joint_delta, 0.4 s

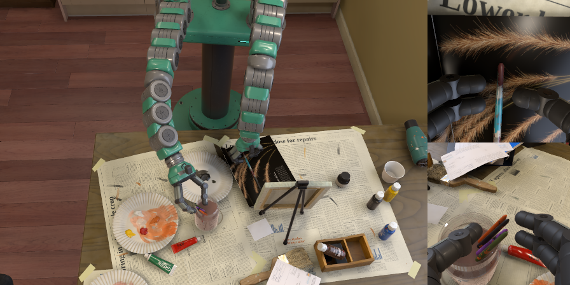R joints -17 26 11 6 57 13 3, 1024 -16 155, 71 53 -47, 66 -74 16, 34, tips 0 -26 145, 12 25 147, -12 25 147. L joints -11 20 4 15 -5 20 -60, 739 144 7, 0 0 -100, -40 92 0, 24, tips 0 22 130, 12 -20 130, -12 -20 131. Camera 1603 33 1365, -56 -1 -83, -7 100 3

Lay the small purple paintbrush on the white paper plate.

R500500500500500500499496t500503501i500501500m500497501 L500500500500500500500501t500500499i500500501m500500500
